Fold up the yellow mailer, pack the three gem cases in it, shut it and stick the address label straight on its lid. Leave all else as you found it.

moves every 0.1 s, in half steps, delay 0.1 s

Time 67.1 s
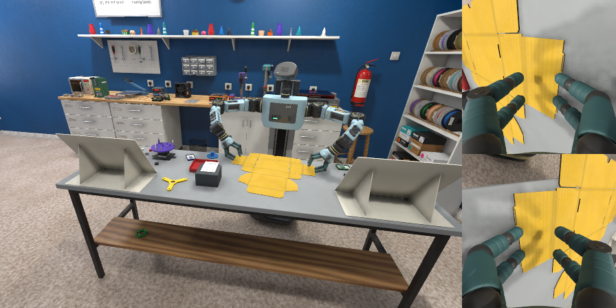C525 R512652573562576481572435478041t519471631i519529631m481528631r481471631e479594659 L625652538438576519573565478041t518529631i519472631m481472631r481528631e702597590

R495490503488500464500i500498500m500498500 L507490498511500537500
R496486502489500466500t500504500i500493499m500493499r500506500 L506486499509500533500t500500501
R499480502491500472500t500508498i500488497m500488497r500512497 L504482501509500528500
R502476501493500479500t500506499i500492498m500492498r500510498 L500476503505500519500i500502499m500502499r500498499
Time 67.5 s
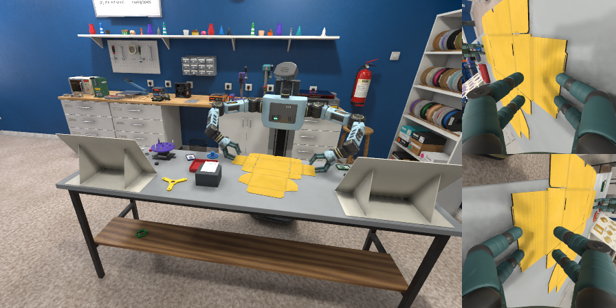C525 R511650573575562477559421481035t519472631i519524630m481523630r481472631e478597660 L626650538425562523560578482044t518532632i519472631m481472631r481531632e704599591

R510470500496500492500r500508498 L492470507502500510500t500494498i500507498m500507498r500491498
R518466499499500502500t500501500i500501500m500501500r500504499 L484464507500500500500t500492498i500510498m500509498r500488498
R528460494503500513500i500503501m500504501r500503500 L474460510496500489500
R536460490507500521500i500504501m500505501r500502500 L463460514493500479500t500493499m500506499r500489498
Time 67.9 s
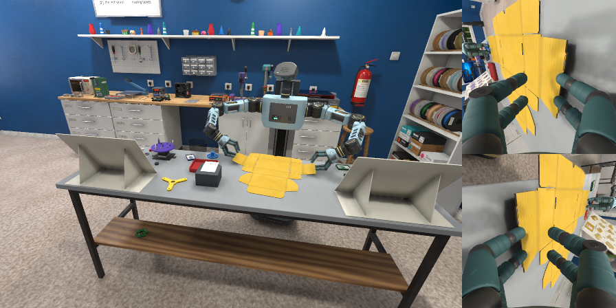C525 R511645573575562476559421482030t519474630i519520629m481520629r481474630e478596661 L626645538425562523559579482032t518528630i519480630m481479630r481528630e704598591

R546460488510498529500t500500501i500505501m500505501r500501500e503462480 L452460518490502471500t500492499i500504499m500505499r500489498e487468484
R554464484512498536500m500504501 L445464520490502464500i500502499m500503499e476462476
R559470484513498541500t500499501i500503501r500500501 L438470522489502460500t500498500i500498500m500499500r500496499
R557478484513500538500i500503501m500502501 L445478520487500462500t500503501i500496501m500496501r500501501
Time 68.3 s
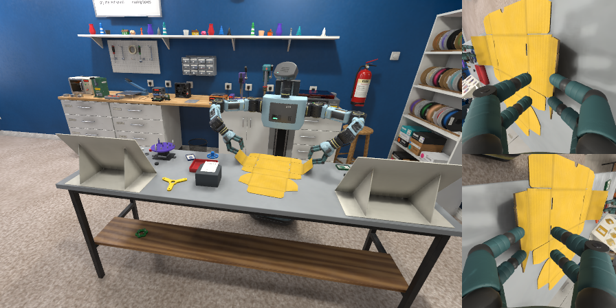C525 R518639571561577481573436477035t519474630i519524630m481525630r481473630e479589658 L619639540439577519573564478021t518519629i519483629m481483629r481519629e701592588

R525490494506500518500 L478492508494500482500t501506502i500494502m500494502r500505502
R488506506499500492500m500501500 L519504495502500507500i500494502m500494502r500505502
R458522517491500472500m500501500 L550522486507498526500t500505502i500495501m500495501r500505501
R445532520488500467500 L559532484509498533500t500503501
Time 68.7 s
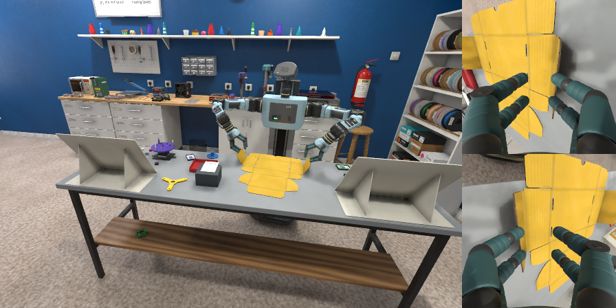C525 R518638571558579482576439476037t519473631i519526631m481526631r481473631e479589657 L619638540442579519576561477033t519525630i519476631m481477631r481523630e701592588

R440536524489500468500t500499500i500502500m500502500r500499500 L562536483508498532500t500504501i500495501m500495501r500505501
R438532522490500474500 L562532483507500526500t500502500
R453522516494502482500 L547522489505500517500i500497500
Lm500499500
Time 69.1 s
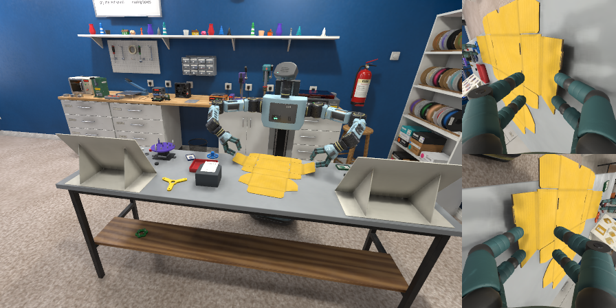C525 R509644574570568478565426480040t519472631i519528631m481528631r481472631e478594662 L628644537430568521565573480040t519528631i519472631m481472631r481527631e705596592

hold
R499500502500500500500
R500500503 L502500501500500500500
hold
hold
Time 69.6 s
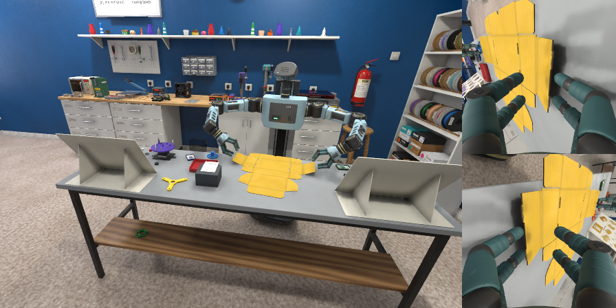C525 R508644575571567478564426480040t519472631i519528631m481528631r481472631e478594662 L629644537429567522564574480040t519528631i519472631m481472631r481528631e705596592

R514450501502506501500 L493460499507490498500t500496500i500505500m500505500r500495500
R533408501503516503500e495468522 L484426495515480494500e498490499
R577408500505536507500e493464543 L472420490529462490500t500496500m500505500r500495500e495472493
R622446501510558510500e494470546 L463444488538448487500t500496500i500504500m500505500r500495500e490474487
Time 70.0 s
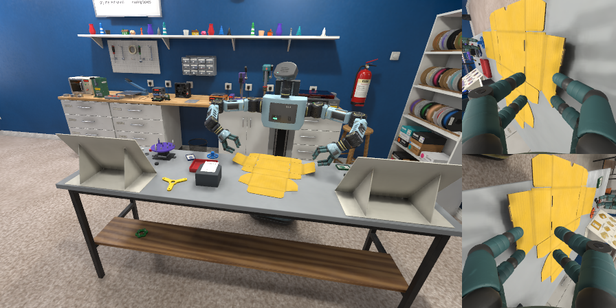C525 R512634574568569473563427474040t519472631i519528631m481528631r481472631e477591666 L627636536429568520567573492032t519524631i519476631m481476631r481524631e705595592

R656486500511574512500e497476529 L457470483545436485500t500496500i500504500m500505500r500495500e485476483
R672502500510580510500 L452486480548432485500t500496500i500504500m500505500r500495500e478482482
R675506502508582509500 L452492480549432483500t500496500i500504500m500505500r500495500
R674506504507580511500 L453494482547434484500t500496500i500504500m500505500r500495500
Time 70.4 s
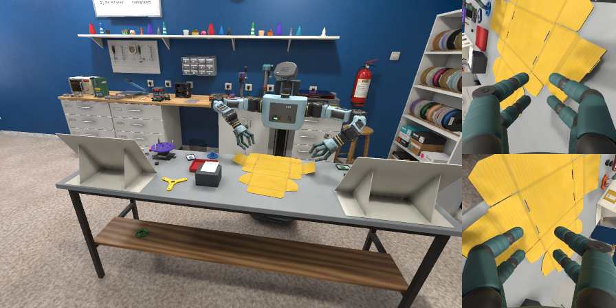C525 R537634573545576454551435444040t519472631i519528631m481528631r481472631e477586667 L620632533429570512569563536024t519520631i519480631m481482631r481518631e702591589

R664510513504582508500 L453496482548434482500t500496500i500504500m500505500r500495500
R649516525496586505500 L453496482548432482500t500496500i500504500m500505500r500495500
R628522542489590501500 L453494482548430482500t500496500i500504500m500505500r500495500
R613524555480592499500e616492327 L453494482548430482500t500496500i500504500m500505500r500495500
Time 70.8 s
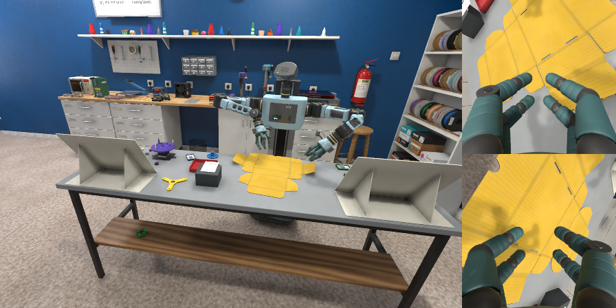C525 R561637576516579440522438424040t519472631i519528631m481528631r481472631e486579644 L612632529433574506553541574015t519515631i519484631m481487631r481513631e697588585

R602530564477590500500e653512323 L448494481548430482500t500496500i500504500m500505500r500495500
R597538568476586498500e680534334 L444498481549432483500t500496500i500499500m500505500r500495500
R578570563477566500500e671560370 L427504482545434485500t500496500m500505500r500495500
R554602554480544499500e641574413 L410514484541440484500t500496500m500505500r500495500
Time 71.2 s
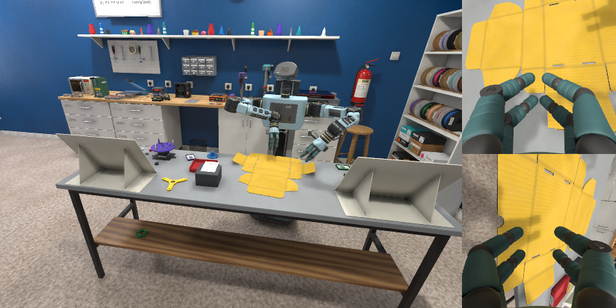C525 R576643586485571431486430430040t519472631i519528631m481528631r481472631e511583618 L603632526439579503522513597008t519510631i519486631m481492631r481508631e688584580

R528592538e588564455 L388530492529456490500t500496500e399490463
R511558522 L373544498t500496500
R502520510 L365552505504490498500t500499500i500503500m500505498r500495498
L368556507t500493496i500514495m500516492r500484492
